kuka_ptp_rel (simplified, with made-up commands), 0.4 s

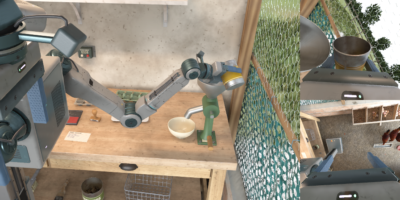R joints 11 145 78 -37 111 173, 354 -531 1644, 0 0 -100, 0 -100 0, 110. L joints 42 13 95 -11 -66 -110, 802 405 1286, 89 36 -27, 43 -48 76, 82. Torso joints 876. Camera 546 -823 1897, -7 85 -53, 100 9 0

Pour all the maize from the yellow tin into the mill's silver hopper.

L: PTP_REL {A1 -1.59, A2 3.35, A3 1.23, A4 6.05, A5 3.68, A6 14.49}
L: GRIP(71.7)
